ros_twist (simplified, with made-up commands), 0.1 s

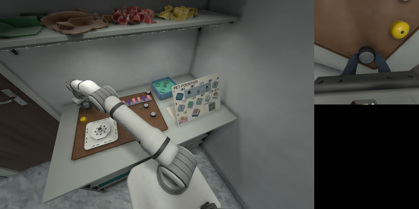R 738 387 68, 14 10 -99, -54 84 1, 41. Base. Camera -4 118 706, 61 -28 -74, -41 -91 0

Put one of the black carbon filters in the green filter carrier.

twist: {linear: {x: 0.011, y: -0.278, z: 0.063}, angular: {x: 0.00, y: 0.00, z: 0.08}}
gripper: {position: 0.039}
cmd_vel: {linear: {x: 0.000, y: 0.000}, angular: {z: 0.00}}
